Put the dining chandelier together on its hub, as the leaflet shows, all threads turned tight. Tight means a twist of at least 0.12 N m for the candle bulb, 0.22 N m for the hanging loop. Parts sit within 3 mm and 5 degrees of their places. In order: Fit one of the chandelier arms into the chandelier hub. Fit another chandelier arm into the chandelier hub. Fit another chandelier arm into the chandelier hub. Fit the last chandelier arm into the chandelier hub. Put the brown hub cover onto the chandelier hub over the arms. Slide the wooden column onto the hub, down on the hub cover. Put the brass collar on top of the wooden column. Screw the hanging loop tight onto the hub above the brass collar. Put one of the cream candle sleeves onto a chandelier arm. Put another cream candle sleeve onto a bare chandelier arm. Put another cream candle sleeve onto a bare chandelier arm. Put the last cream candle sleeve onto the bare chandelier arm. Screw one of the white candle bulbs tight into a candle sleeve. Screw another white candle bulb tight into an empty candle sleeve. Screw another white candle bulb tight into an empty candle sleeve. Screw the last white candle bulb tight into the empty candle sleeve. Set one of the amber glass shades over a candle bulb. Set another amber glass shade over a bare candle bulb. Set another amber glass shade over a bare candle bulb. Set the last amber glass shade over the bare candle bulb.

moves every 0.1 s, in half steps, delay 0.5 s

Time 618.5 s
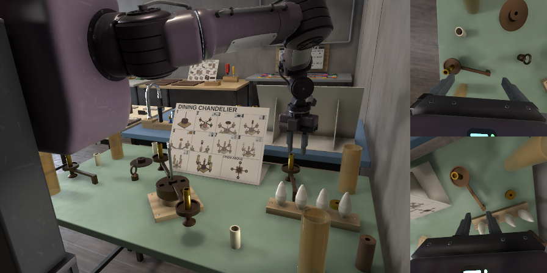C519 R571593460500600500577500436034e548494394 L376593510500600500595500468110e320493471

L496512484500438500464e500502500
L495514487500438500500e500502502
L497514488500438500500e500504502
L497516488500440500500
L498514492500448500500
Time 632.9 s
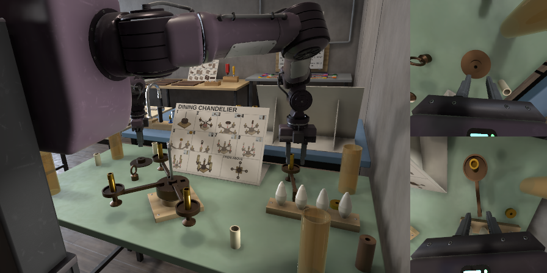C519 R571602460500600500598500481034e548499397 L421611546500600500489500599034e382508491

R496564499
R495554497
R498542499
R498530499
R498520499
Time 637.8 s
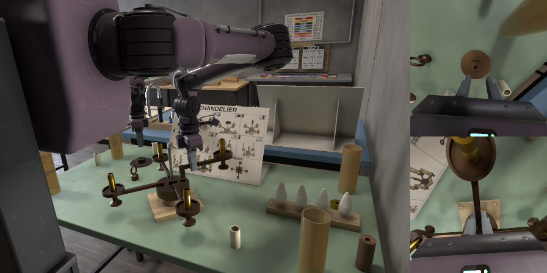C519 R485604460501600500534499406011e537507418 L421611547500600500489500599034e382508491

R500500498
R499506496
R501508496502500500500
R501508498
R500508498
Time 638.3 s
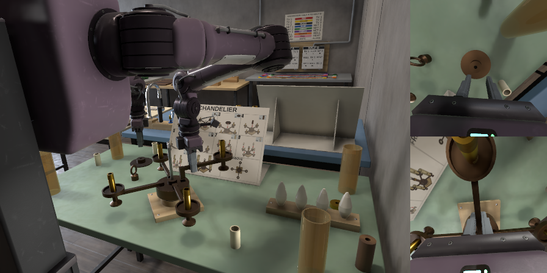C519 R485604460502600500534500406011e537507418 L421611547500600500489500599034e382508491

R500506498
R500506498
R500506498
R500506498
hold
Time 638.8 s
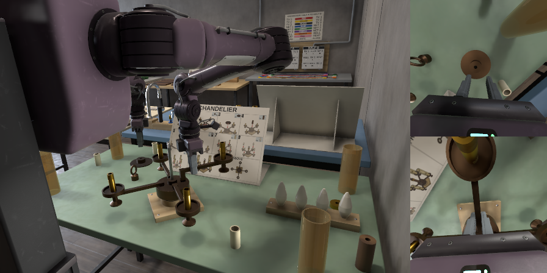C519 R485607460502600501534500406011e537508418 L421611547500600500489500599034e382508491

hold
hold
hold
hold
R501498498
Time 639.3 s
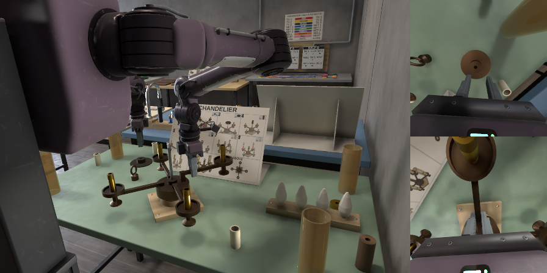C519 R485608460502600501534500406011e537510418 L421611547500600500489500599034e382508491

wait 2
R501510498
R501522498
R501520498e494506508
R501514498e494504508
R501510498e496500507
R501508498e495506505
Re495504505
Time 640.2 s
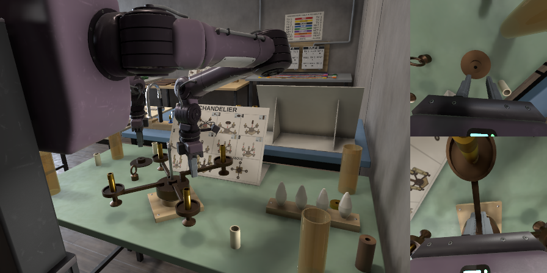C519 R485611460501600501533501406012e537511418 L421611547500600500489500599034e382508491

hold
hold
R501500496500500498523 L499498496500500500525
hold
hold
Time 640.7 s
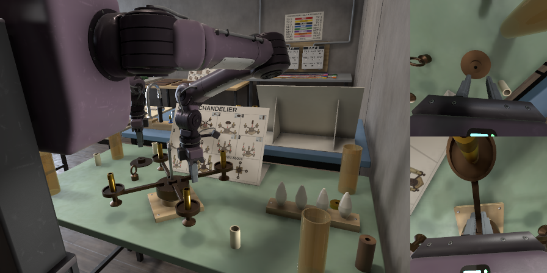C519 R485614460501600501534500406012e536512418 L421611547500600500489500599034e382508491

hold
R500500498
hold
L497498497
hold
R500492498 L497500495501500496500
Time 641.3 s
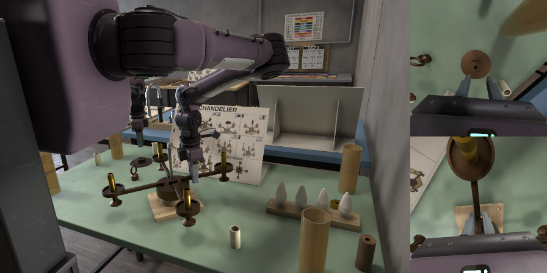C519 R485614460502600500533500406031e536512419 L421611547500600500489500599051e382508491

R500482498 L494502493501498489500
R500468498 L492504492502496483500
R498452499 L494504491504494476500
R511446485500506500500 L496504491505492470500
R534450463500516502500 L496504491505492464500
R554466443500524502500 L498506490507492461500
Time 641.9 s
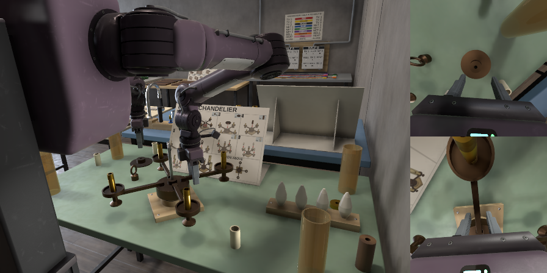C519 R485613460502600501534500406035e536511419 L421612546502600500488500599059e378508491

R567484430500530500500 L500506492507490461500
R573496427500534500500e535492407 L502506493509490461500
R574502426500536500500e530492398 L501510496509492461500
R573502427498536500500e525492393 L501510498510492465500
R572502425498534500500 L502508500509494469500
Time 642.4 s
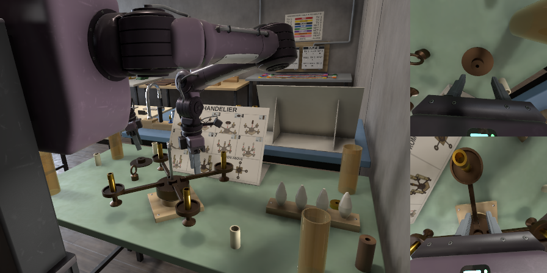C519 R490601455501600501526501403035e544505408 L419614545528596505482500598059e355510489

R571500427500534500500 L502508500508494473500
R572502425500534500500 L502508500505496480500
R572502425500534500500 L502504500503498487500
R573502427500534500500 L500500500
R568500432500532500500
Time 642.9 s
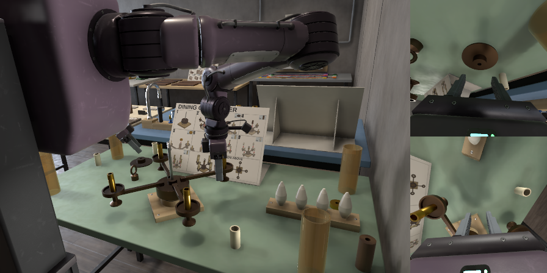C519 R510600435501600500493500400035e551503378 L420616544558580516474500596059e339518482

R559500438500528500500
R549500449498520500500
R539500459498512500500e480504462
R524500473500508500500
R509498487
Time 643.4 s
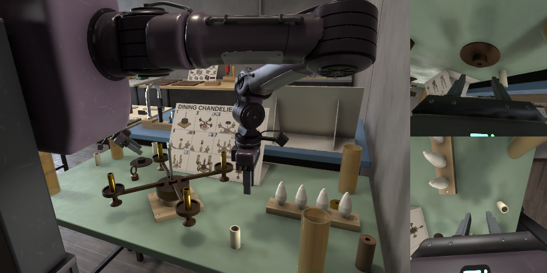C519 R530601415501600500462500408035e546502347 L421618544568571520472500596059e337522480

hold
hold
hold
hold
hold
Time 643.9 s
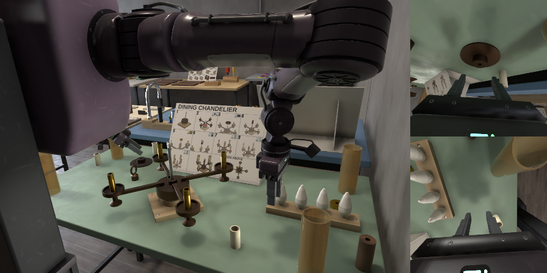C519 R541601404500600500449500414035e541503336 L421618544568571520472500596059e337522480

L500498498
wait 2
L500512500
L500528500
L501536498
L500538498
L498534499
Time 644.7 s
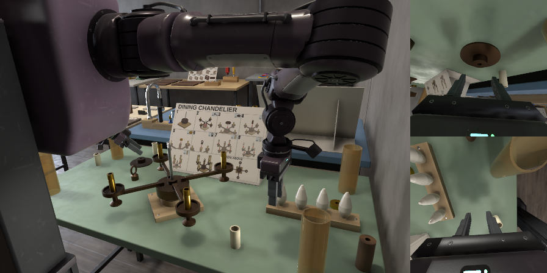C519 R541601404500600500449500414035e541503336 L421618544567571520471500596059e337522480

L498524499502498500500
L500510498
hold
hold
hold
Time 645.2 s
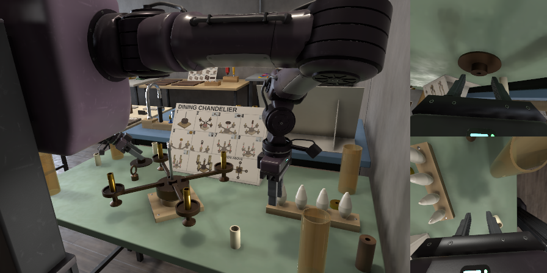C519 R541601404500600500449500414035e541503336 L421627544567571520472501596059e342528480

hold
hold
L498498500
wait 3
L498498500500500500460
L498498500500500500460
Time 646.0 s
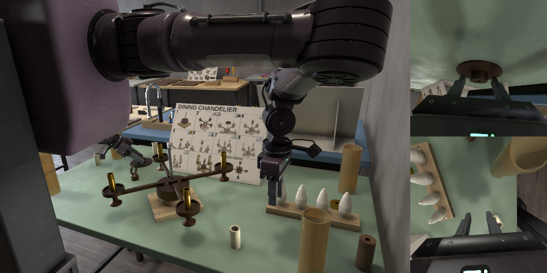C519 R541601404500600500449500414035e541503336 L421629545567571521471500596059e342529480

L500498498500500500460
hold
L498500499500500500460
L498500499500500500490
L498492499500500500490
L498478499500500500490
L498458500e487472505
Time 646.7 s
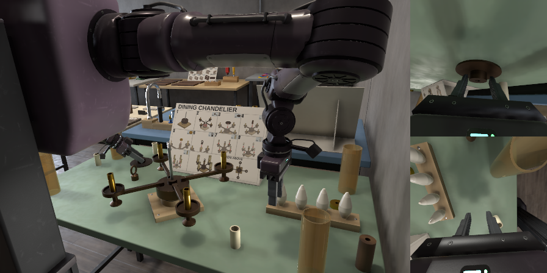C519 R541601404500600500449500414035e541503336 L421628545567571521471500596039e343529480

L500440498
L500420498
L499406496500502500500
L503396489500506500500
L509396479500510500500
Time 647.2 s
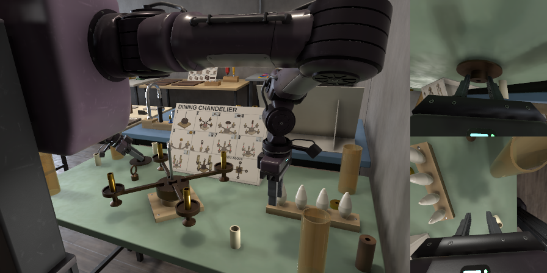C519 R541601404500600500449500414035e541503336 L421624545567571521471500596038e340526480

L520404462500516498500e478456493
L531414441500520498500
L541430424500520500500
L544448413500520500500
L547460408500520500500
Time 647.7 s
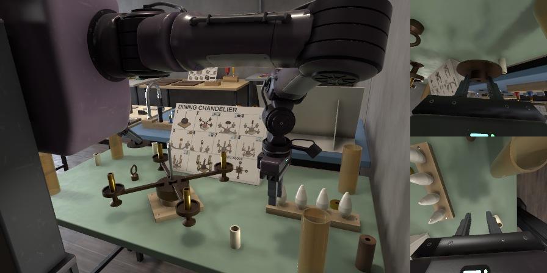C519 R540601404500600500449500414035e541503336 L422599543568571519474499597038e330513478

L549468406500520500500
L550472403500520498500e508490508
L550472403498520499500
L548470404498520500500
L548470404500522500500
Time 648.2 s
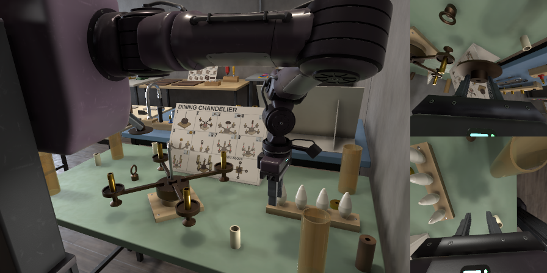C519 R541601404500600500449500414035e541502337 L433582522570571506492499600038e326506476

L548472404500520498500
L546472404500520498500
L548472404500520500500e542492527
L546470404500520500500e548488529
L546472404500520500500
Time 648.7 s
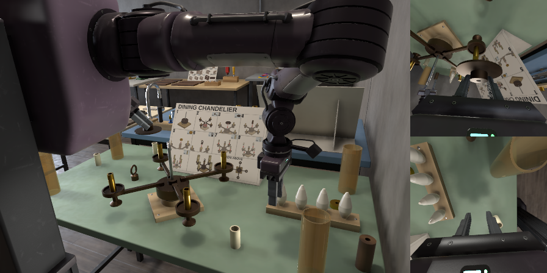C519 R541601404500600500449500414035e541502337 L448574494570571491513500599038e329505478

L546472404500520498500
L541480414500516498500
L534492428500512500500
L524502447500508500500
L510512473
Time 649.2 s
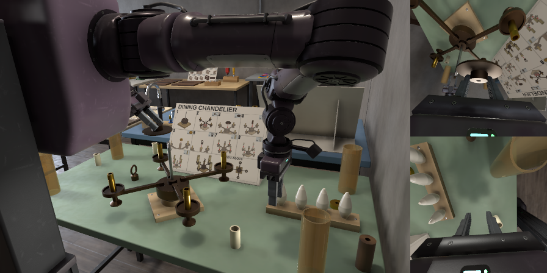C519 R541601404500600500449500414035e541502337 L460567470567571479530500595038e340503485

L500514492500502498500e509504502
L497512497
L498508499
hold
hold
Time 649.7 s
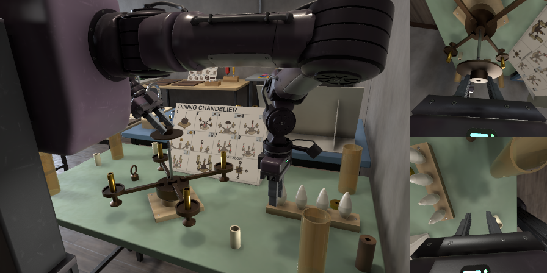C519 R541601404500600500449500414035e541502337 L469566453565571472539500592038e352504489

hold
hold
hold
hold
hold
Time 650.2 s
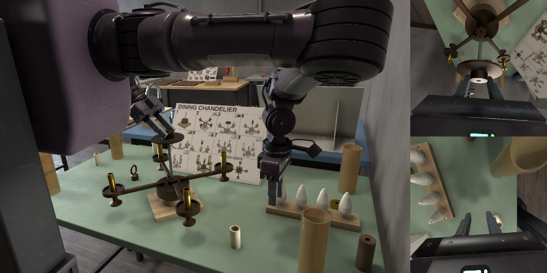C519 R541601404500600500449500414035e541502337 L469569453565571472540500592038e352505489

L495498497
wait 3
L498502499
L500506498
L500508498
L498508499
L498506499
L498506499
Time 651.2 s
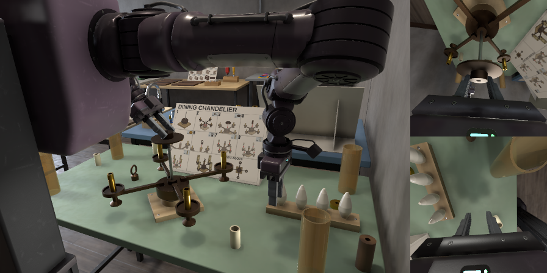C519 R541601404500600500449500414035e541502337 L469569453565571472540500592038e352505489

L498508499
L498508499
hold
L496500499
hold
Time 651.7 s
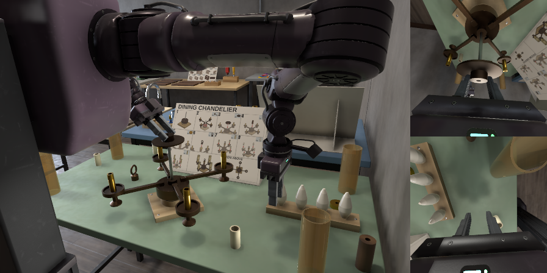C519 R541601404500600500449500414035e541502337 L469571453565571472540500592038e352506489

hold
hold
L498512499
L498528499
L498540499
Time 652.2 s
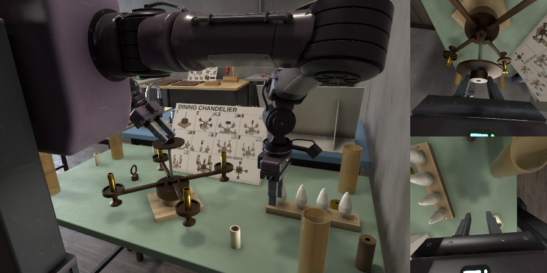C519 R541601404500600500449500414035e541502337 L469573453565571472540500592038e352507489

L498546499
L498556499e512524499
L498564499e514526499
L496566499
L496564499
L496558499
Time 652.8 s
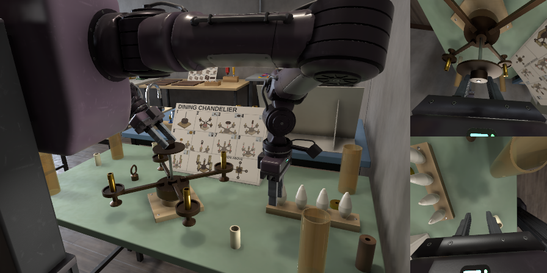C519 R541601404500600500449500414035e541502337 L469580453565571472540500592038e353512489

L496548499
L498530499
L498518499
L498512499
L498508499
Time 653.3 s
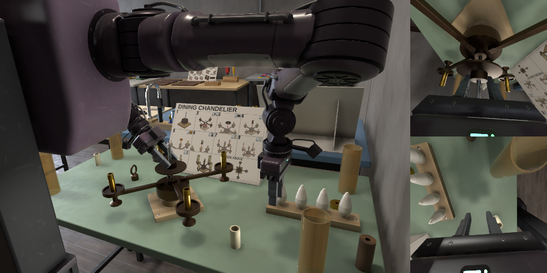C519 R541601404500600500449500414035e541502337 L469597453565571472540500592038e356520487

L498504499
hold
hold
L498498499
hold
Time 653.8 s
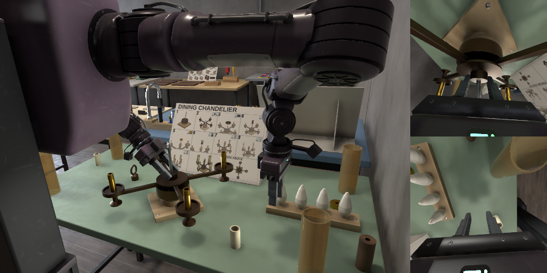C519 R541601404500600500449500414035e541502337 L469604453565571472540500592038e357524487

hold
hold
R498498499500500500519 L498498499500500500521
hold
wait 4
R500494498500496500500 L494498501
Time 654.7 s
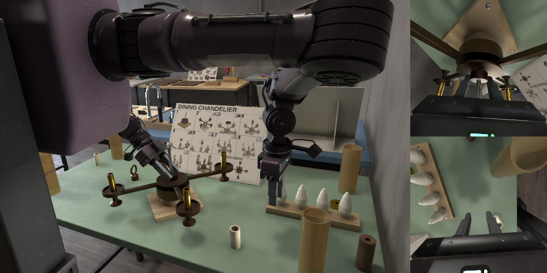C519 R541601404500600500449500414035e541502337 L469604452565571472540500592038e357524487

R505482495500484500500 L486490503
R512474491502472501500 L475480508500498502500
R521476485503460505500 L463468515501496504500
R530486478501450506500 L450466525504488507500
R533496475501442506500 L441476535506474517500
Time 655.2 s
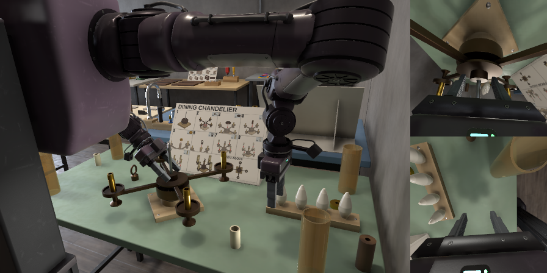C519 R541601404500600500450500413054e541502337 L469604453565571472540500592059e357523487

R537502476502436508500 L434490543507464527500e470466497
R539504476500434508500 L433504547506458532500e488470501
R537506474498434507500 L433512547504456534500
R537506474498434507500 L431516546502456534500
R537506474498434507500 L431516546500456535500
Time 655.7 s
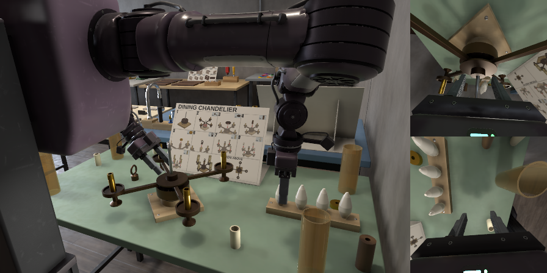C519 R547596401496600500482500402054e538501332 L460598457563574478533500594059e346517485

R536506472496434507500 L429516544496456534500
R538506472495432505500 L428514542494456532500e520486507
R538506472495432505500 L430514540490456533500e523484511
R540506472493434504500 L433514537489458531500e523492509
R541506473493434504500 L438512532488462528500e516494506
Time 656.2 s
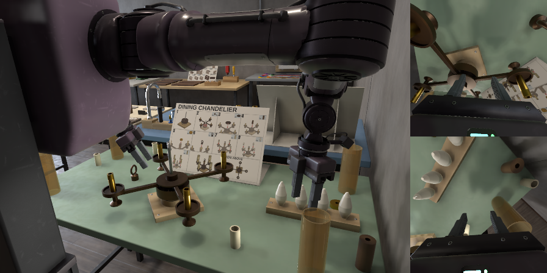C519 R558598394489599495543500410054e540501335 L442600470541591502493501600059e345511486

R541504473493434504500 L445510528489468521500
R541504473492434502500 L452508524491478515500
R541506473492434500500 L463506517494486510500
R541508473494434499500 L480502509
R539510476494438499500 L494500501499498502500
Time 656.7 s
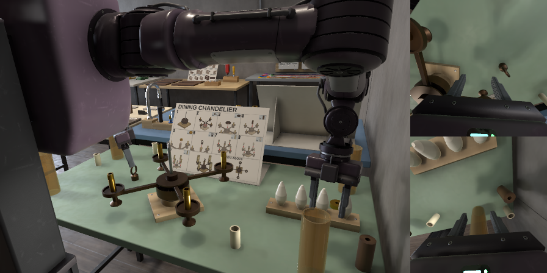C519 R569601387491598483588500452054e543501341 L424604481511599505454500589059e348508488

R535514477493444498500
R531518482495454497500
R521522486496466499500
R510520491498476499500
R503510497
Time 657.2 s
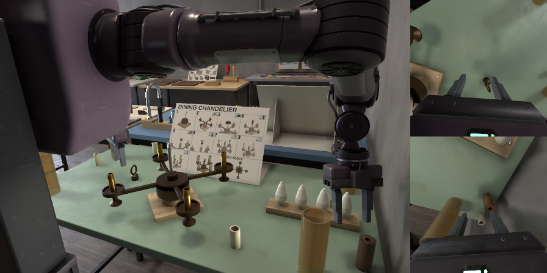C519 R581603380503596474599500512054e544501343 L415606486500600500441500581059e347508487

hold
hold
hold
hold
R496498499
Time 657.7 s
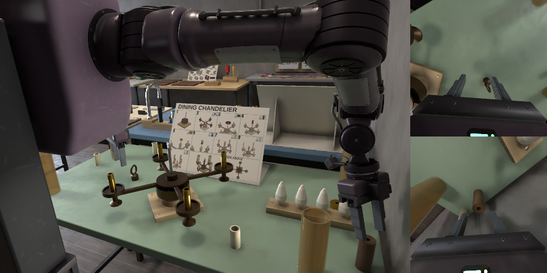C519 R588609376513595473589500545054e545501344 L415606486499600499441500581059e348508487

R496498501
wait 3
R496512501
R497528503
R499540502
R498542500
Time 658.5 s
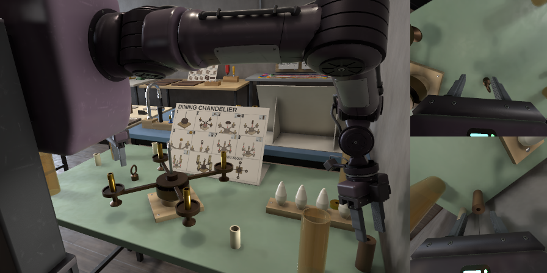C519 R588609376514595473589500545054e545501344 L415606486499600499441500581059e348508487

R498536499
R498526499
R497512497
R498502499
hold
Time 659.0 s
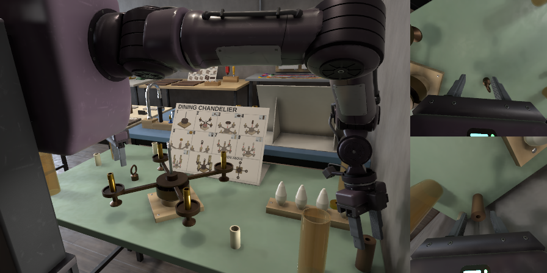C519 R588617377513595473589500545054e546503348 L415606486499600499441500581059e348508487

hold
R498498499500500500460
R498498499500500500460
R496498499500500500460
hold
R498498499500500500460
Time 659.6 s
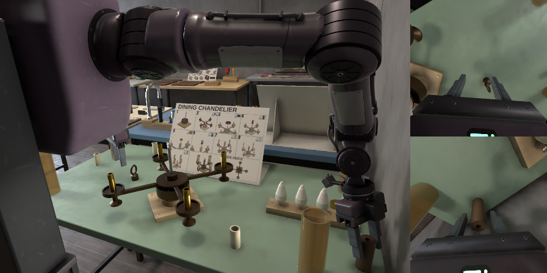C519 R588621377513595473589500545054e547504350 L415606486499600499441500581059e348508487

R498498499500500498463
R498498500
hold
R498490500
R498476500
R497458503502500501500
R493440512504502501500
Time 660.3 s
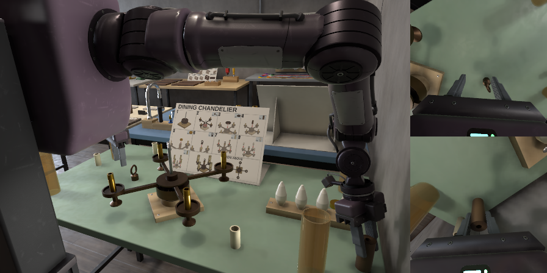C519 R587621377514595473589500545031e547504350 L415606486499600499441500581059e348508487

R483432533509502502500
R473430558514504505500
R464436579518506508500
R460446590522506507500
R456458595523506509500
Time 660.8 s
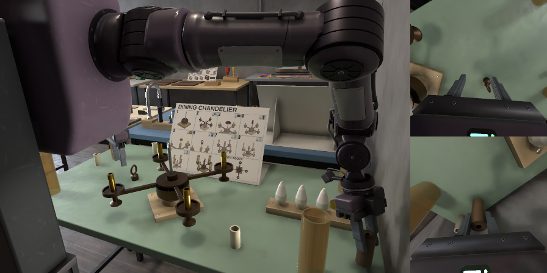C519 R587614378513596474589500545031e546502346 L415606486499600499441500581059e348508487

R450464599523508509500
R448466599523508509500
R445466596523506509500
R440466593520506507500
R438464591518506508500
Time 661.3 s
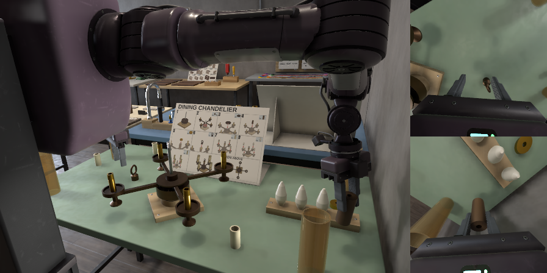C519 R579598397508599489591497540031e545500344 L415606486499600499441500581059e348508487

R433464587516506506500
R427464580512506507500
R423462572510506506500
R417462566505506505500e512498550 Le503500503
R411462557501506504500
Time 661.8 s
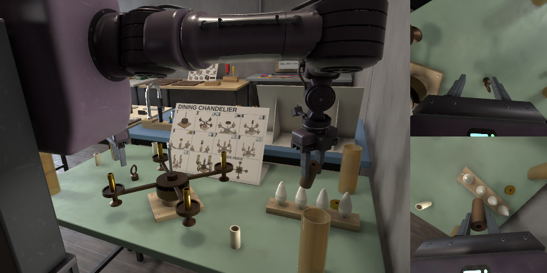C519 R563588426499599510594498533031e547501350 L415606486499600499441500581059e348508487

R410460551499506502500
R405466540494506501500
R401464533490506500500e506482589 Le502498501
R397464525487506499500e499464597
R397464517485506498500e488444604
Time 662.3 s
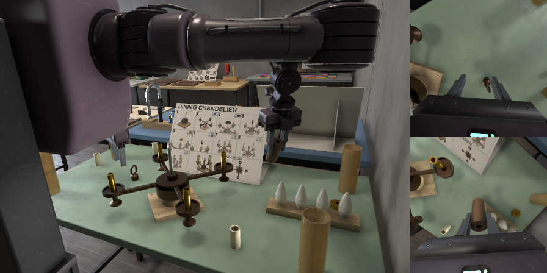C519 R544579445495598517596500528031e550502361 L415606486499600499441500581059e348508487

R393466510481506498500e477428607
R394466504479506497500e461424610
R394466497476506496500e448422608
R395466493476508496500e432418601
R395468491476508496500e418418592
